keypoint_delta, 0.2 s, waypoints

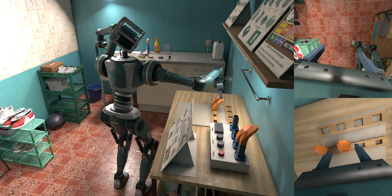R 578 704 1508, 20 98 -4, -24 1 -97, 71. L -439 458 1952, 0 100 0, 87 0 -49, 110. Base. Camera 870, -1 43 90, 100 3 0

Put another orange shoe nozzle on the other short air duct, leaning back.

R500510501500501499500500498 L500500500 B500500500
